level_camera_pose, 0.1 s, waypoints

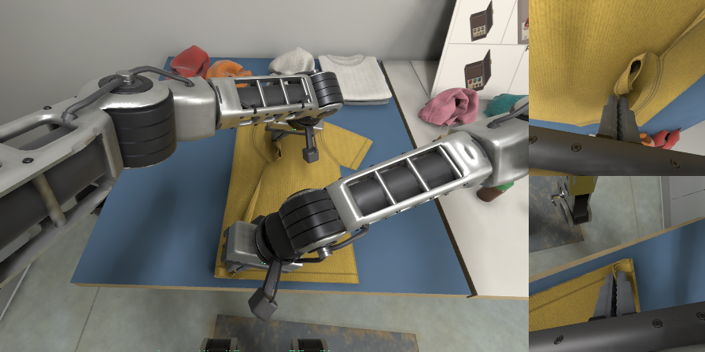R -50 457 131, -50 87 0, -87 -50 2, 3. L 31 454 441, -31 86 41, -95 -28 -12, 3. Base. Head 0 55. Camera 541, 0 82 57, 100 0 0
R487614283450587500413450502003 L508613360469586541405472488003 B500500500 E500500

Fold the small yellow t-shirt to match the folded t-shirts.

R489614283456590500410456502013 L508613360474587541403476490013 E500502
